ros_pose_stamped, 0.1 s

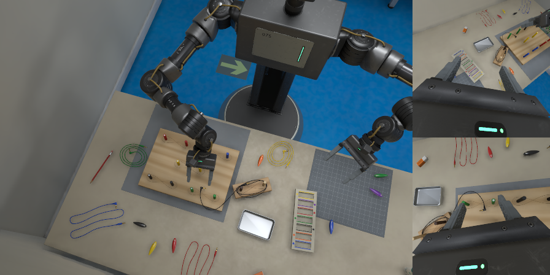R 664 -150 143, 63 10 -77, 16 -99 0, 73. L 511 308 318, 62 -44 -65, -64 -76 -9, 88. Camera 959 21 1480, -33 -14 -93, -33 94 -3
right_pose: {position: {x: 0.6641, y: -0.1501, z: 0.1433}, orientation: {x: -0.937, y: -0.075, z: -0.340, w: 0.028}}
right_gripper: {position: 0.0728}
left_pose: {position: {x: 0.5115, y: 0.3083, z: 0.3176}, orientation: {x: 0.847, y: -0.329, z: 0.405, w: 0.103}}
left_gripper: {position: 0.0880}

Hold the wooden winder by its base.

right_pose: {position: {x: 0.6642, y: -0.1500, z: 0.1430}, orientation: {x: -0.937, y: -0.074, z: -0.340, w: 0.029}}
right_gripper: {position: 0.0328}
left_pose: {position: {x: 0.5194, y: 0.2737, z: 0.2823}, orientation: {x: 0.833, y: -0.353, z: 0.407, w: 0.127}}
